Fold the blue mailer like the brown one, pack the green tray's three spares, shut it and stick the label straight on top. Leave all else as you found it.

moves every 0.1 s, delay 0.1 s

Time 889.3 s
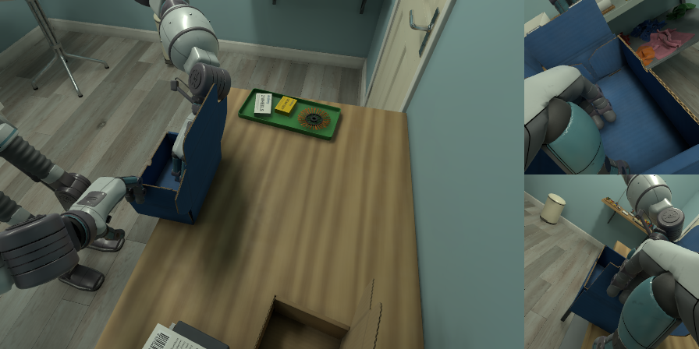C551 R424653344507596528521471593055t521519653i529594655m506595655e319602258 L447676396490600501525502597058t521481653i530402654m506403653e412599518

R504507513507500499500t500507500i500495500m500495500
R505506512507500499500t500505499i500493499m500497499
R505507512508500498500t501516497i500485497m500492498
R504508511508501498500t502527493i500480495m500489497
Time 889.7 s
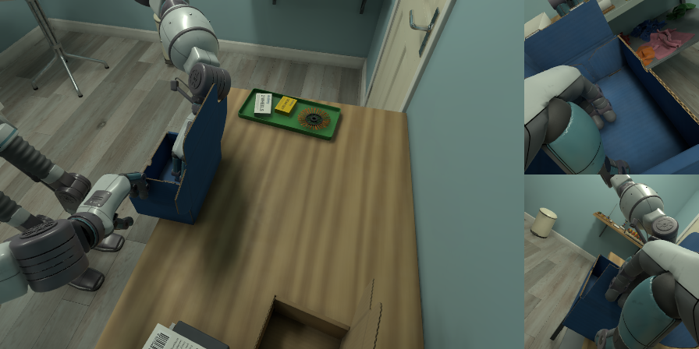C551 R425655350509592539520460590035t522530652i529584654m506588653e318608260 L447676396490600501525502597058t521481653i530402654m506403653e412599518

R504509511508501499500t500497501i500505501m500502501e499511506
R504509511507500499500m500507503
R504509510507500498500m500510503
R503510510507500498500m500508502
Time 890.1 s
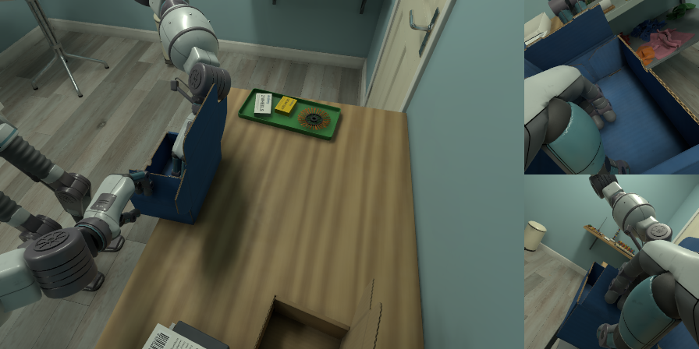C551 R426658354512587549519450584038t522529653i529586654m506588655e318613263 L447676396490600501525502597058t521481653i530402654m506403653e412599517

R504510510506500499500
R504510511505499499500i501504501
R504510510505499499500i501505501
R503509509
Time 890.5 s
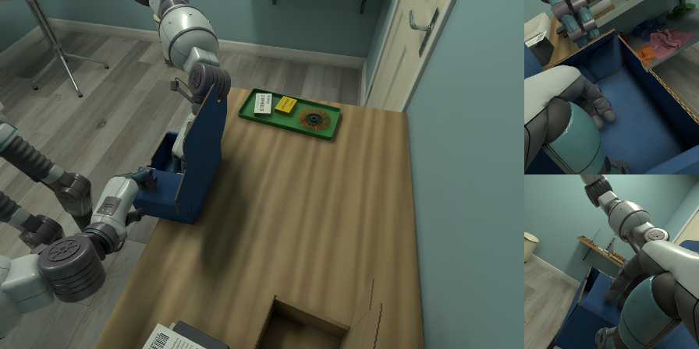C551 R427661358513582556518442580043t521527653i530589655m506592655e318619267 L447676396490600501525502597058t521481653i530402654m506404653e412599517

R503508508i500503500m500501500
R503507507i500499499
R503507506497500501500
R503505505494500502500m500500501
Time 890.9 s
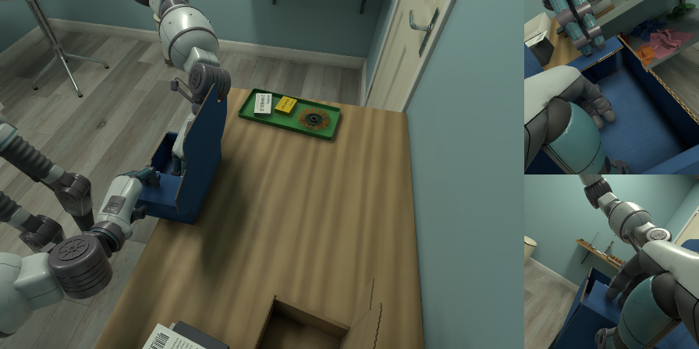C551 R428663361513582556518443580044t521527653i530590654m506592655e319621268 L447676396490600501525502597058t521481653i530402654m506403653e412599517

R502504504491500502500m500499500
R502504504488500503500e512483492
R502503503487500503500m500498500e515480492
R502503502488500503500
